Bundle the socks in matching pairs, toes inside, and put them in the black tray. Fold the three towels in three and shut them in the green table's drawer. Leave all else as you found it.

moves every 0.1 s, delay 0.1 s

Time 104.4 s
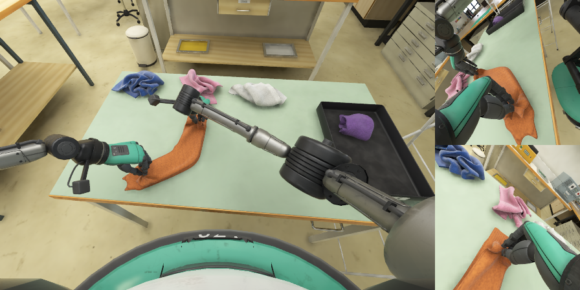C558 R478635361500600500511500599000t514540625i522551626m502549625r487547621l473549610e544579285 L440635307500600499409500458000t515462625i522449626m505449625r488453622l472451610e373543244 E500554

R498511501e496496503 L497510501
R499505501 L499505501
hold
hold
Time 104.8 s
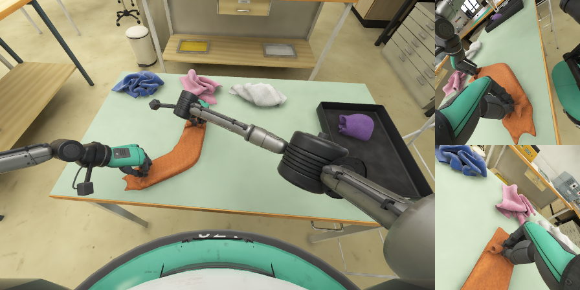C558 R477639362500600500511500599000t514540625i522551626m502549625r487547621l473549610e543577286 L439639308500600499409500458000t515462625i522449626m505449625r488453622l472451610e373544245 E500554

hold
R500501501t506540477m503489494 L498500499t506457476i497523489m500511494l500499500
R500501503t504527486i498487494m502498497r500508502l499505501e499496503 L497500499t503471486i498511495m500501497r499492501l499493501
R500500504t502499498i499508500m501513501r499518502l497520501e500494505 L497500499t501501497i499489500m501488500r499479502l497479502
R501500504t501478500i500523499m500525501r499527501l499527500e500493505 L497500499t500525500i500477500m500474502r498468500l499472501
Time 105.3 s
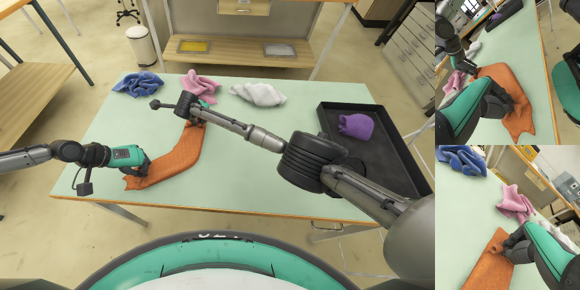C558 R477640363500600500510500599000t514541624i521553626m502551625r487551622l472552610e542576288 L438639308500600500409500458000t515460625i521446626m503449624r487449622l471447610e373544245 E500554

R501500504t501473500i500523499m501525500r500518499l501523499e500494504 L497500498t500532500i499473499m501474501r500474500l502474499
R501499504t500472500i500520499m501517500r502509498e499494504 L497500498t500526501i500479499m501483500r501487498l503485498
R500500503t500486500i500508500r501507499l501506499e499495503 L498500498t500510499i500491499m501490499r502495499l502492498
R500499503t500498500i500502500e499494503 L498500499r501498499l501497499
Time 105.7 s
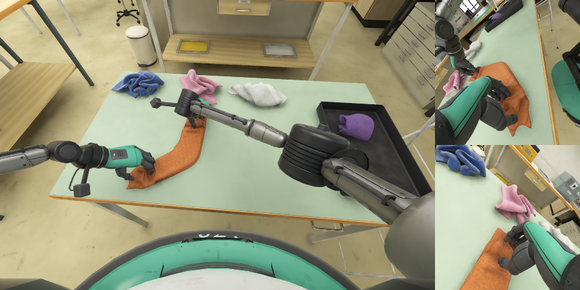C558 R478640365500600500511500599048t515514624i521577625m504577625r487573622l472578610e542573289 L437639307500600500409500458052t515488624i521419625m504422625r487420622l472418610e373543244 E500554

R500500503t500503501i500499500r500504500e499494503 L497500498t500499500
R500499504t500504500e498495503 L497500498
R500500503e498495503 L497500498
R501499503e499494503 L497500499
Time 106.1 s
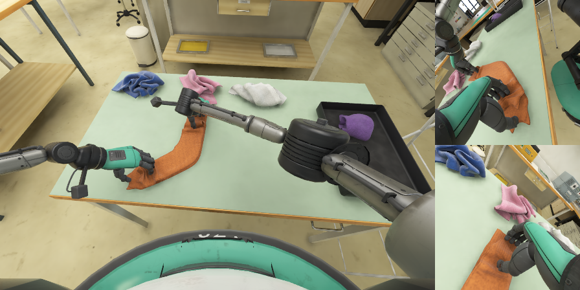C558 R478640366500600500511500599047t515515624i521577625m504578626r488578622l472580609e541571290 L436639307500600500409500458054t515488624i521419625m504418625r488418621l473416609e373543243 E500554

R501500503e499494503 L497499499
R501500503e498495503 L497499499
R500500504e497495503 L497500498
R500498504e498495503
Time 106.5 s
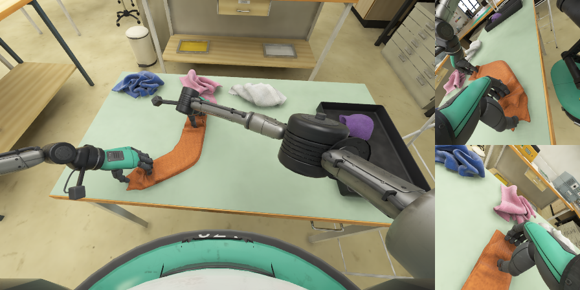C558 R478640367500600500511500599047t515516624i521577625m504578626r488578622l472580609e541569292 L435639306500600499409500457054t515487624i521419625m504418625r488418621l473416609e373543243 E500554

R500492502e503495504 L499498499501500499500
R501484501e508496504 L500494500
R502476500e511497504 L501492500501500498500
R505471499 L502490501501500498500
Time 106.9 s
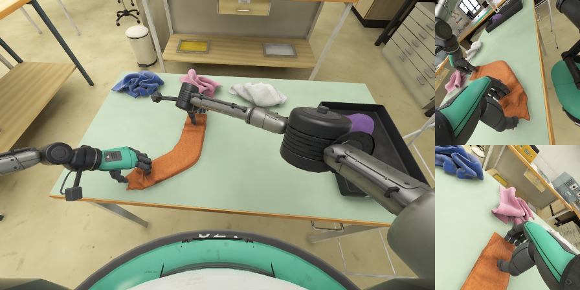C558 R478635368500600500510500599047t515516624i521577625m504578626r488578622l472580609e543567293 L434638306501600500409501457054t515487624i521419625m504418625r488418621l473416609e372541241 E500554

R511469498 L502490501501500497500
R518470496 L502490501501500497500
R526475495500499500500 L502492500501500498500
R532480493 L501493500501500498500
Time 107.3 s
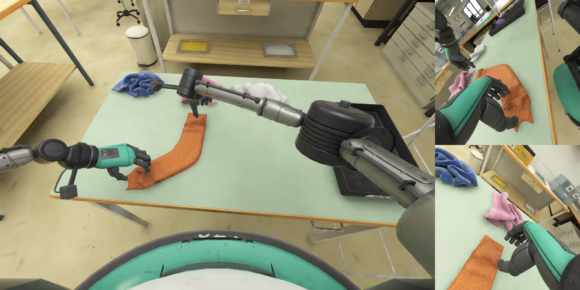C558 R483623367500600500510500599047t515516624i521577625m504578626r488578622l472580609e555565295 L435634306505600502410505458054t515487624i521419625m504418625r488418621l473416609e372540240 E500554

R536486492499499500500
R536489492e539496496
R537492492499499500500e538495495
R537494492
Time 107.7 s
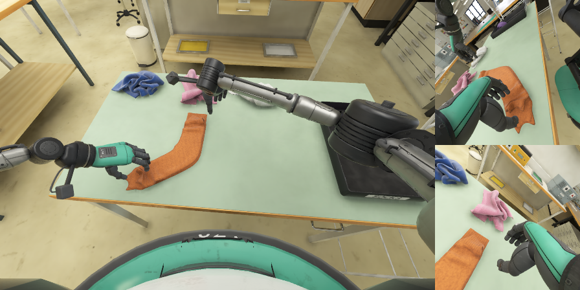C558 R498617364500600501509500600047t515516624i521577625m504578626r488578622l472580609e571564293 L435633307506600503410507458054t515487624i521419625m504418625r488418621l473416609e372539239 E500554

R535497492
R531498493 L501499500
R526498494
R520499495
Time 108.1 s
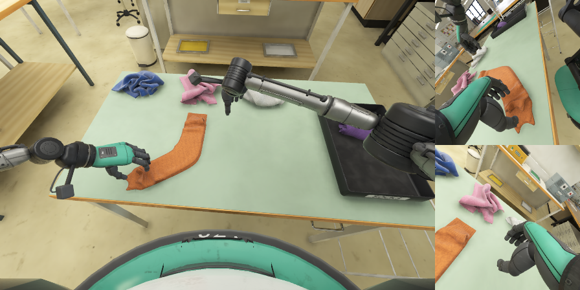C558 R512616361500600500509500600047t515516624i521577625m504578626r488578622l472580609e583564289 L435633306506600503410507458054t515487624i521419625m504418625r488418621l473416609e372539239 E500554

R512500497
R504500499500499500500
hold
hold
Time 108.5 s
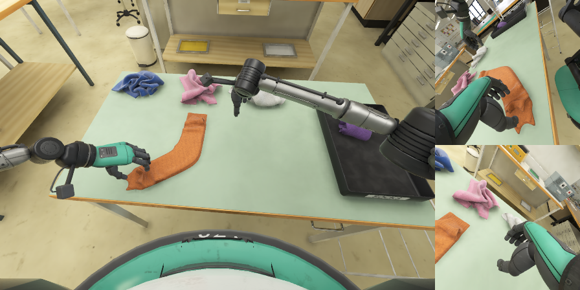C558 R516616360499600500508500600047t515516624i521577625m504578626r488578622l472580609e586564288 L436633307506600503410507458054t515487624i521419625m504418625r488418621l473416609e372539239 E500554

L500503500
L501506500
L502509500
L502510500
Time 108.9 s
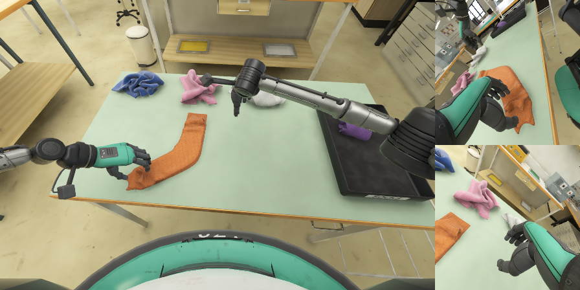C558 R516616360500600500508500600047t515516624i521577625m504578626r488578622l472580609e586564288 L436634307507600503410507458054t515487624i521419625m504418625r488418621l473416609e372541240 E500554

L502511500
L502510500
L501509500
L501507500
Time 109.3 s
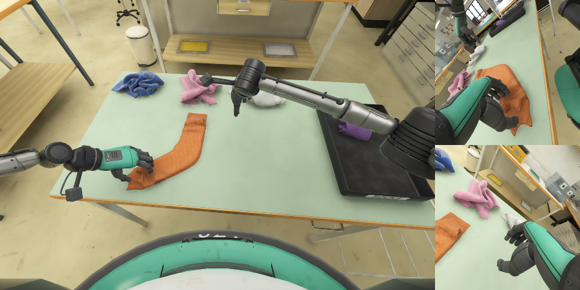C558 R516616360500600500508500600047t515516624i521577625m504578626r488578622l472580609e586564288 L437639307507600503410507458054t515487624i521419625m504418625r488418621l473416609e373543242 E500554

L501504500
hold
hold
hold
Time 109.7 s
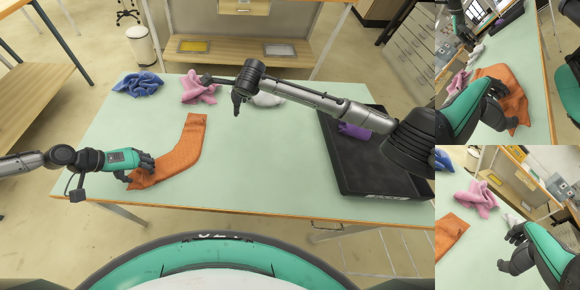C558 R516616360500600500508500600047t515516624i521577625m504578626r488578622l472580609e586564288 L437640307506600503410507458054t515488624i521419625m504418625r488418621l473416609e373543243 E500554

L501500501t500495500i500505500m500504500r500505500l500504500
L503500502
L503500502t500495500i500505500m500504500r500505500l500504500
L503500502t500496500i500505500m500504500r500505500l500504500
L503500501500500501500t500496500i500505500m500504500r500505500l500504500
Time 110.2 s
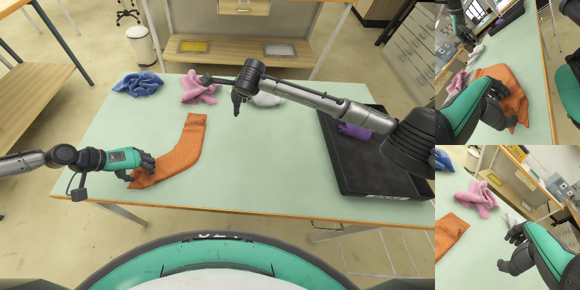C558 R516616360500600500508500600047t515516624i521577625m504578626r488578622l472580609e586564288 L438640307506600503410507458046t515484624i521424625m504423625r488424621l473421609e373544243 E500554

L503500501t500496500i500505500m500504500r500505500l500504500
L503500501t500496500i500505500m500504500r500505500l500504500
L503500502t500496500i500505500m500504500r500505500l500505500
L503500502t500496500i500505500m500504500r500505500l500505500
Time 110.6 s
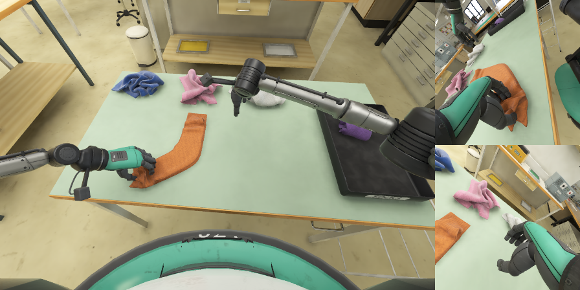C558 R516616360500600500508500600047t515516624i521577625m504578626r488578622l472580609e586564288 L439640308505600502410506458036t515479624i521430625m504428625r488430621l473426609e373544244 E500554

L503500501t500496500i500505500m500504500r500505500l500505500
L503500501t500496500i500505500m500504501r500505500l500505500
L503500501t500495500i500505500m500504501r500505500l500505500
L503500501t500495500i500506500m500504500r500505500l500505500
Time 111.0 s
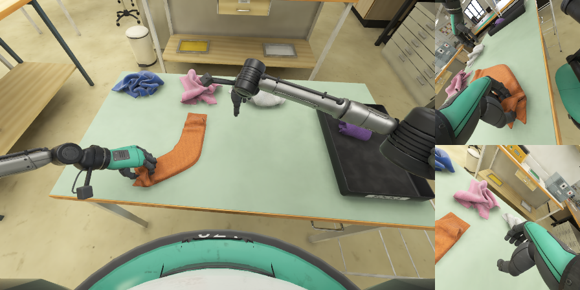C558 R516616360500600500508500600047t515516624i521577625m504578626r488578622l472580609e586564288 L440640308506600503410506458026t515475624i521435626m504433625r488436621l472432609e373545245 E500554

L503500501t500495500i500506500m500505500r500505500l500505500e501498505
L503500501t500495500i500506500m500505500r500505500l500505500
L502500502500500501500t500495500i500506500m500505500r500505500l500505500
L503501501t500495500i500507500m500505500r500505500l500505500
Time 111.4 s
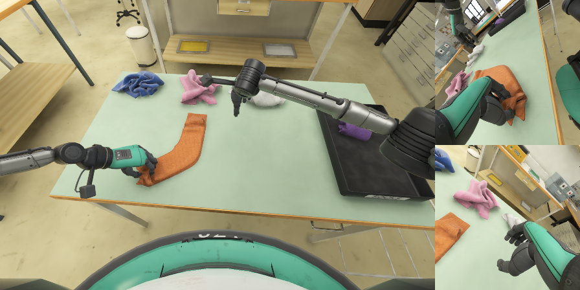C558 R516616360500600500508500600047t515516624i521577625m504578626r488578622l472580609e586564288 L441640309505600503410506458014t515469625i521442626m504439625r488443622l472439609e374545247 E500554

L503500501t500495500i500507499m500505500r500505500l500506500
L503500501t500494500i500508499m500505500r500505500l500506500
L502500501t500493499i500507498m500505500r500505500l500506500
Lt500492499m500505500r500505500l500506500
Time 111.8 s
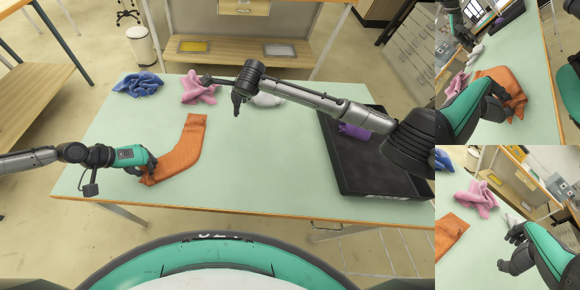C558 R516616360500600500508500600047t515516624i521577625m504578626r488578622l472580609e586564288 L443640310505600502410505458006t515467626i521447626m504445626r488449622l472446609e374545247 E500554

Lt500496499i499503500m500506500
Lm500506499
L500501500t500493498m500503499
L500501500t502477493i499511496m500505497
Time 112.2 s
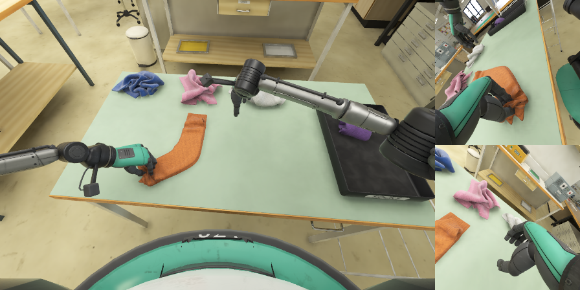C558 R516616360500600500508500600047t515516624i521577625m504578626r488578622l472580609e586564288 L443640310505600503410505458004t514468626i521448626m504449626r488453622l472451609e374545248 E500554

Lt504462484i498518492m500508495
Lt506454475i498524488m501512493
hold
Lt506455476
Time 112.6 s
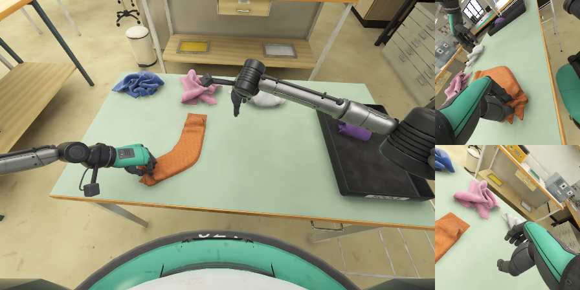C558 R516616360500600500508500600047t515516624i521577625m504578626r488578622l472580609e586564288 L443640310505600503410505458002t515465625i522448626m506448626r488453622l472451609e374545248 E500554

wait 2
Li497526487
hold
L501497500499500501500
L502493501499500502500
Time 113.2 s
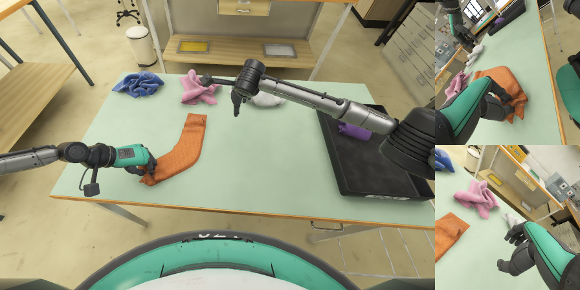C558 R516616360500600500508500600047t515516624i521577625m504578626r488578622l472580609e586564288 L443640310505600502410505458002t516464625i522447626m508448626r488453622l472451609e374545248 E500554

L503489502499500503500
L505486502498500504500
L507485503496500506500
L510485504495500508500
